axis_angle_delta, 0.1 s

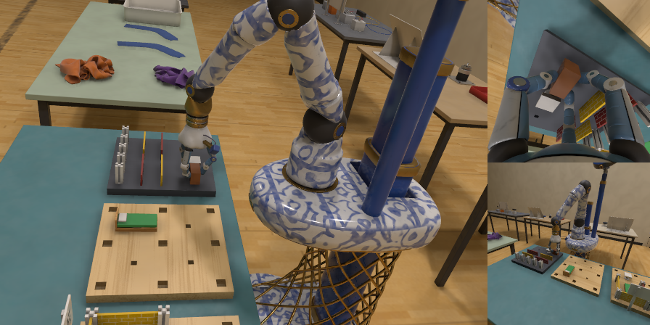R 381 -84 41, 0 0 -100, 100 0 0, 32, tips 0 -28 147, 19 12 145, -19 12 145. Base. Camera 497 920 692, -22 -83 -51, -98 17 15

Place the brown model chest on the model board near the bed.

position: 0.4 0.8 1.7; rotation: -0.46 -0.40 0.79 0.1; gripper: 1.7; thumb: 0.0 1.1 -0.3; index: 0.0 -0.7 -0.1; middle: 0.0 -0.7 -0.1
base: 0.0 0.0 0.0
